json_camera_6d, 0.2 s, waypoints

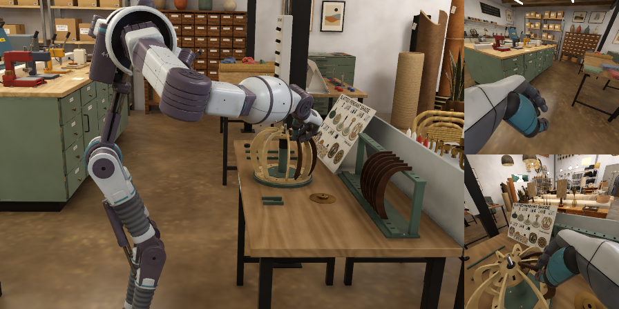R 244 -68 1712, -26 62 74, 90 -13 42, 0, tips 22 45 154, 30 66 154, 6 65 153. L -220 -393 2605, 39 63 67, 70 27 -66, 14, tips 22 -41 153, 34 -75 155, 9 -75 154. Base. Camera 1437, 2 -96 -29
{"right": {"position": [0.244, -0.068, 1.712], "rotation": [-0.357, -0.776, 0.520, 0.898, -0.132, 0.419], "gripper": 0.000, "thumb": [0.022, 0.045, 0.154], "index": [0.030, 0.066, 0.154], "middle": [0.006, 0.065, 0.153]}, "left": {"position": [-0.220, -0.393, 2.605], "rotation": [0.597, -0.727, 0.339, 0.702, 0.268, -0.660], "gripper": 0.014, "thumb": [0.022, -0.041, 0.153], "index": [0.034, -0.075, 0.155], "middle": [0.009, -0.075, 0.154]}, "base": [0.000, 0.000, 0.000]}

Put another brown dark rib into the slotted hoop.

{"right": {"position": [0.244, -0.068, 1.712], "rotation": [-0.356, -0.776, 0.521, 0.899, -0.133, 0.416], "gripper": 0.000, "thumb": [0.022, 0.055, 0.152], "index": [0.030, 0.061, 0.152], "middle": [0.007, 0.061, 0.151]}, "left": {"position": [-0.221, -0.393, 2.606], "rotation": [0.597, -0.727, 0.339, 0.702, 0.268, -0.660], "gripper": 0.013, "thumb": [0.022, -0.041, 0.153], "index": [0.033, -0.075, 0.155], "middle": [0.008, -0.074, 0.154]}, "base": [0.000, 0.000, 0.000]}
